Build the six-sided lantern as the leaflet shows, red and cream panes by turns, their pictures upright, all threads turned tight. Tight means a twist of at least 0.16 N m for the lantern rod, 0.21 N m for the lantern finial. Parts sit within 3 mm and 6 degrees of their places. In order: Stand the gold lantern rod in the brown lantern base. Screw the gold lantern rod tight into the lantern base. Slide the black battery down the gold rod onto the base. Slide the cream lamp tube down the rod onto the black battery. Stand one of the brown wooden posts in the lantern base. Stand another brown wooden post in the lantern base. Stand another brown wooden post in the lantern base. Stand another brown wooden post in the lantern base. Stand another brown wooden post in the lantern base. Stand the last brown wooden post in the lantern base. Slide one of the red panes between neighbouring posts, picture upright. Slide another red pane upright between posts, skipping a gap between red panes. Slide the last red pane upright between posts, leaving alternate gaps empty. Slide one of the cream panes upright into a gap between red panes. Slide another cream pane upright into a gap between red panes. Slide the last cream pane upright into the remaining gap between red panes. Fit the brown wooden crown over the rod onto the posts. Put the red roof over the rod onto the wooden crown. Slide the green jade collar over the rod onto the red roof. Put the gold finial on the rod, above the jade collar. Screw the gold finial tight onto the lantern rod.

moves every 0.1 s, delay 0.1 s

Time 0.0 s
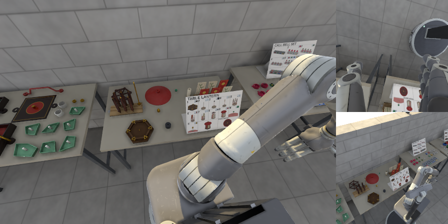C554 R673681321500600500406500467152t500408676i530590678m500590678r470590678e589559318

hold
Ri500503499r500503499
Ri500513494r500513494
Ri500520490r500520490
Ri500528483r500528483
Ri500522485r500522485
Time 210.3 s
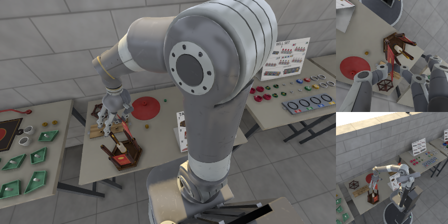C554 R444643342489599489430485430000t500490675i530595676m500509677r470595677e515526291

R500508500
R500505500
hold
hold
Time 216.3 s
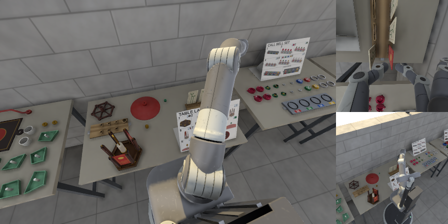C554 R597678447496599510475489596017t500479676i530622659m500519678r470625657e549577359

R501510501
R499506500
R499504500501500500500
hold
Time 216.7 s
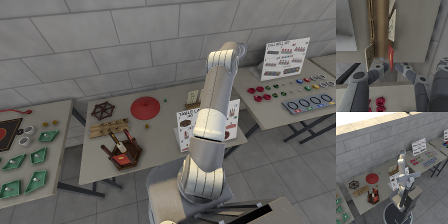C554 R598682448497599511476489596017t500479676i530622659m500519678r470625657e550581361

hold
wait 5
R499500500
hold
hold
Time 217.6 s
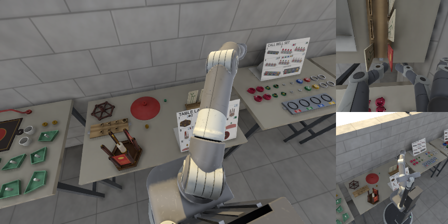C554 R597682448497599512476488596017t500479676i530622659m500519678r470625657e549581361

hold
R498509502
R497518503
R498520502
R500515501t500505500i500503497m500496500
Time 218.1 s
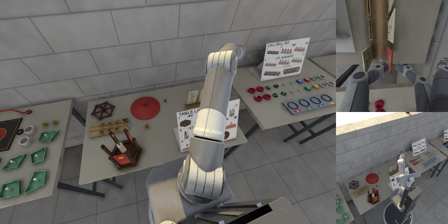C554 R597686448497599511476488596017t500479676i530622659m500519678r470625657e550583362

R500510499
R500507500t500506500m500495500
Rt500506500i500503497m500495500
Rt500506500m500495500
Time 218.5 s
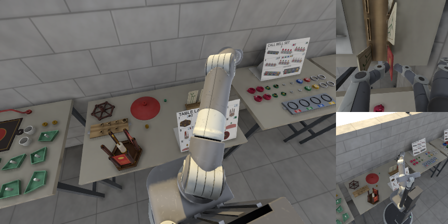C554 R596691449497599511476488596009t500483676i530621660m500515678r470625657e550586363

Rt500506500m500495500
Rt500505500m500495500
Rt500505498m500493497r500499501
Rt500513493i500501499m500479489r500495504
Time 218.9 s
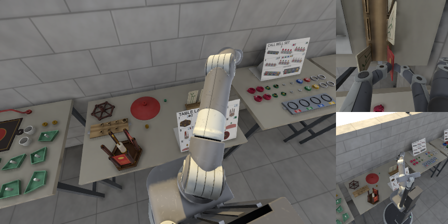C554 R596691449497599512476488596000t500488677i530621661m500511679r470625657e550586363

R500498499t500522487i500497502m500466479r500493506
R500488500t500524486i500494505m500463477r500493506
R500475500t500524486i500493505r500492506
R500461500t500524487i500495503r500492506
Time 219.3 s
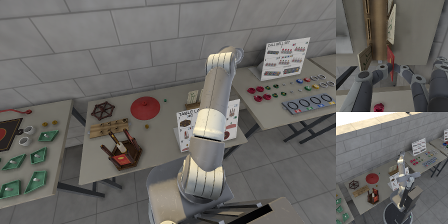C554 R596688449497599512476488596000t500490675i530614666m500510677r470618663e550584362

R500451499i500496503r500492506
R500445500i500494504r500492505
R499444500i500493504r500492505
R498444499i500497502r500494504
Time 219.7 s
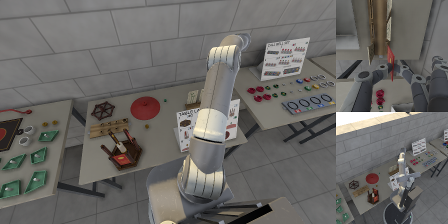C554 R597666449497599512476488596000t500490675i530608670m500510677r470608670e549576358

R496446498i500498501r500493504
R490453494499503500500i500497501m500463477r500495503e490484492
R481462488499507500500i500498501r500498501e481477489
R469470482499510501500i500497501r500498501e472468481
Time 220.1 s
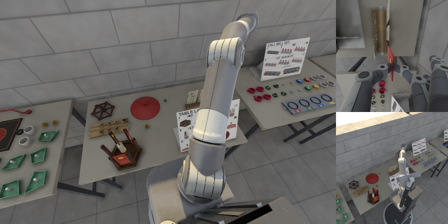C554 R593644447498599512479488597000t500490675i530602673m500510677r470601674e546567354

R461476476499512500500i500496502r500499500e465463475
R455484472499514500500e462464471
R451492470499516500500i500496502r500498500e462468468
R450497469499516500500i500497501r500497501e465472467
